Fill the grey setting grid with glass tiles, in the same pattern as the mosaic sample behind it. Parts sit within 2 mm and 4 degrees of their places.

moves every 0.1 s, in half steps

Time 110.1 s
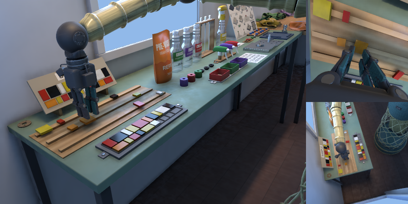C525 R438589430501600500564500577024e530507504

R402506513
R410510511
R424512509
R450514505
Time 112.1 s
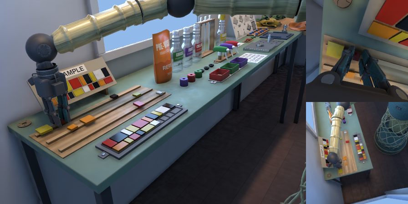C525 R416596433500600500563500578024e521516486

hold
hold
hold
R502498500
R512488498
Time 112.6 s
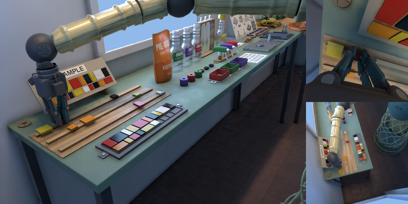C525 R416596433500600500563500578017e521516486

R528478498
R556472497
R584476495
R602482493
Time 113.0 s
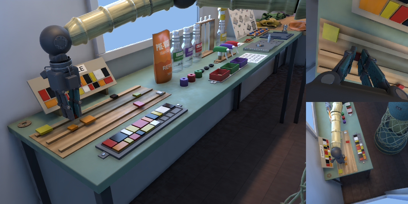C525 R430591432499600500563501578017e526510497

R608488491
R608492493e541482571
R608496493e539490565
R610498494
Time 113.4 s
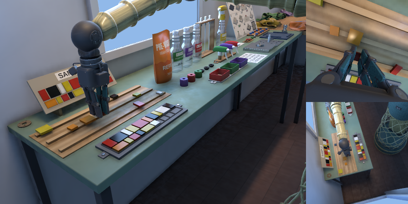C525 R453589430499600500563501578017e535505512

R610500494500502498500
R610502494
R610502494
R610508492
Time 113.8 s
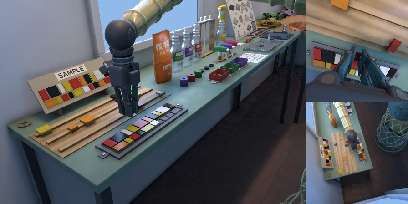C525 R477590429498600500563501577017e543501523

R606510491
R594512493e526506532
R580512495
R552514497
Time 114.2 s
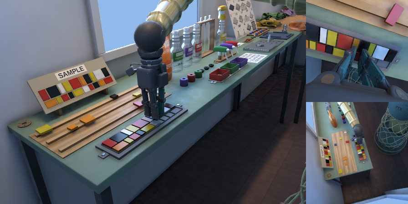C525 R496592428499600500563501577017e549501530

R528512498
R512508498
hold
hold
hold
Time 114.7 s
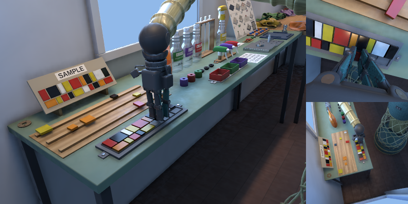C525 R498594427500600500563500577017e549502530

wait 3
R500504500
R500508500
R500510500
R500508498500500500510
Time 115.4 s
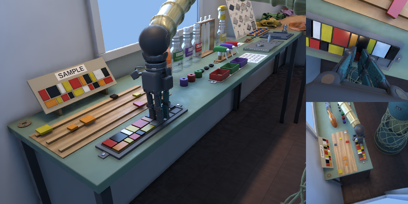C525 R498595427500600500563500577017e549502530

R500504498500500500505
hold
hold
R498498502
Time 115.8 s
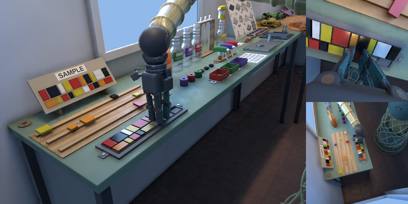C525 R498596427500600500563500577022e549503530

R492490510
R482480522500502500510
R463476542
R447478561
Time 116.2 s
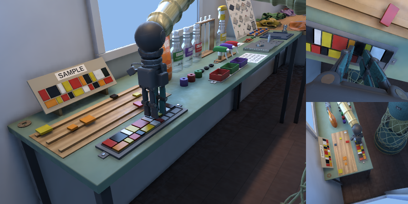C525 R494592432500600500564500577032e551501532

R437484573500502500500
R433490577
R433492577e516510518
R433494577502502502500e512512514
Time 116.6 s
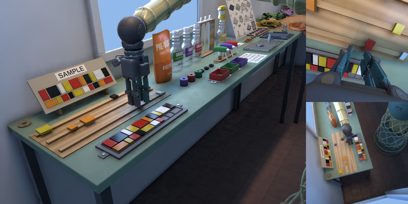C525 R479590449500600499565500576032e556502537

R435498575
R435500575500502500500
R433502577
R435504575502502502500
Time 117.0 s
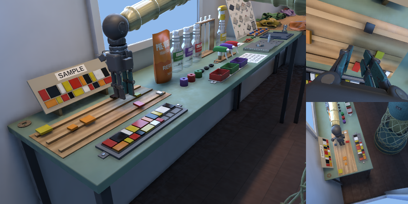C525 R465590466500600499566500575032e557504539

R441508567
R451510555502502502500
R470512536
R484512518500502500500
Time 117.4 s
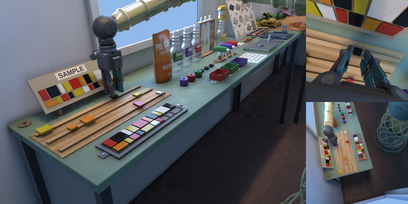C525 R455592479500600500567500574032e555506538

R494508504
hold
R500498498502500502500
hold
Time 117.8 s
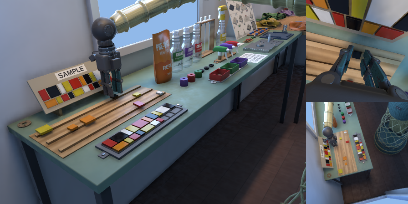C525 R454593480500600500567500574032e555507537

hold
hold
hold
R502504498
R502512498
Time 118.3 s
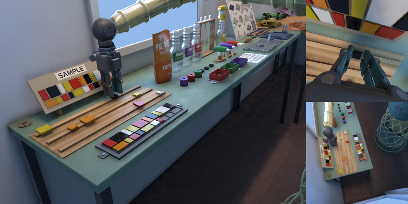C525 R454594480500600500567500574032e555507537

R500516498
R500514498
R500508498
hold
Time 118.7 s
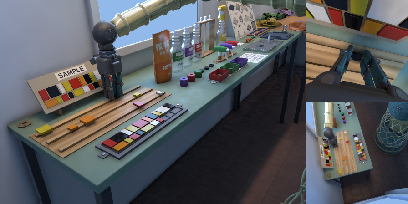C525 R454596479500600500567500574032e555508537

hold
R500498498500498500489
hold
R502498500500500500500
hold
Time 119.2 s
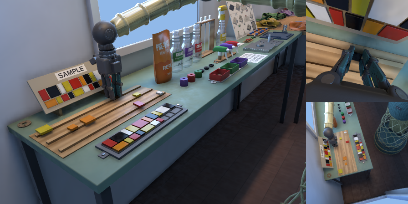C525 R454596479500600500567500574025e555508537

R502498498
R506488490
R518476480
R541470461500498500500
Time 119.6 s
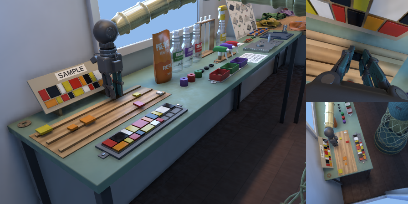C525 R455594478499600500567500574025e555507538

R559474443e516488512
R569482433e512494510
R573488431500498498500
R575494427
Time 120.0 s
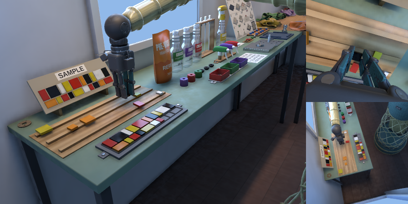C525 R469590464499600500566500575025e558504540

R575498427
R575500427500498498500
R573502429
R573506427
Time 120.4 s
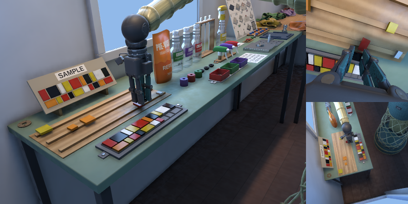C525 R485590448499600501565500576025e558501539

R573508429498498500500
R567512435e488504490
R555514447e484508486
R536514464500498498500
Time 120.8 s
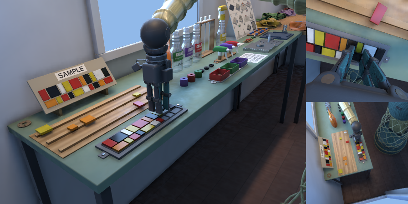C525 R500592435499600500564501577025e555501536

R518512480
hold
R502502498
hold
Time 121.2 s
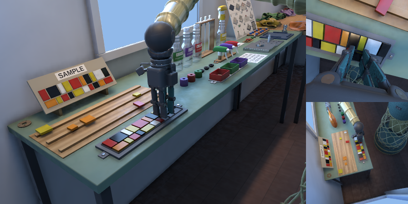C525 R502594432500600500564500577025e553502535

hold
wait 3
R500504500
R500508500
R500510498
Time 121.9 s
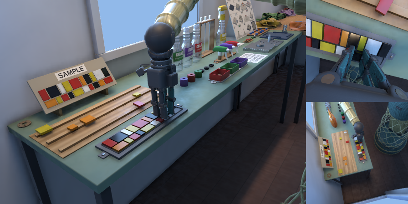C525 R502595432500600500564500577025e553502535

R500508498500500500510
R500504498500500500507
hold
hold
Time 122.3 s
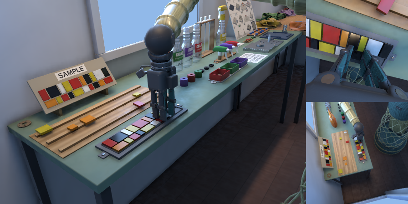C525 R502596432500600500564500577032e553503535

R498498500
R488490498500498500500
R474480496
R446478491
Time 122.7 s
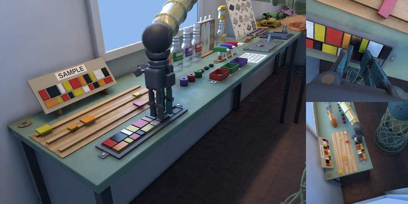C525 R499594432500600500563500578032e552502534

R422482489500498500500
R410486487e465500460
R408488487e463508457
R408492487
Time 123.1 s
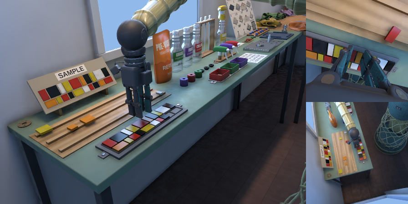C525 R481590429500600500562500578032e545502525

R406494487500498502500
R406496487
R408498487500498502500
R408500487
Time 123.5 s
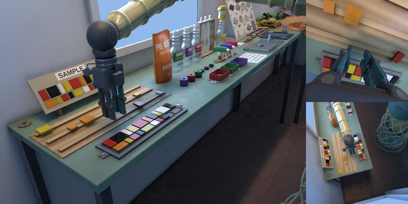C525 R460589427501600500561500579032e537503514

R408500487500498502500
R408502487
R408506487
R414510489502498502500
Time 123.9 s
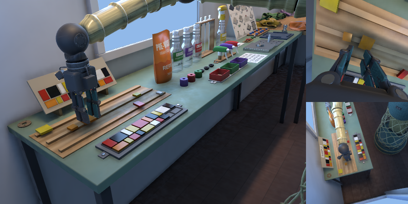C525 R440590424501600499561500580032e528506501

R428512489
R452512493
R474510498
R490506500500498502500
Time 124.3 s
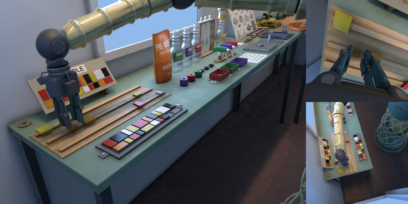C525 R429592423501600500560500580032e524510491

R498504498500498502500
hold
hold
R502498502
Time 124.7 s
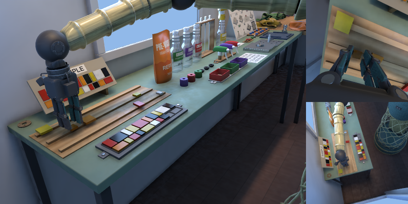C525 R428593422500600500559500581032e524510491

hold
hold
hold
R500506498
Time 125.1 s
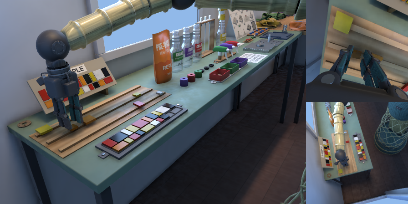C525 R429593422500600500559500581032e524510491

R500512500
R500516500
R500514500
R500508498
